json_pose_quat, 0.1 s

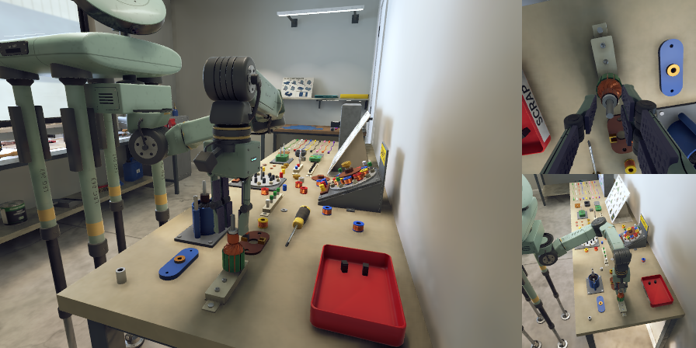R 640 -252 111, 0 0 -100, -100 10 0, 30. Base. Camera 872 -671 331, -38 89 -26, 92 39 1
{"arm": {"position": [0.640, -0.252, 0.111], "rotation": [0.000, 0.673, -0.740, 0.001], "gripper": 0.030}, "base": [0.000, 0.000, 0.000]}

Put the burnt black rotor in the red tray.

{"arm": {"position": [0.640, -0.252, 0.124]}}
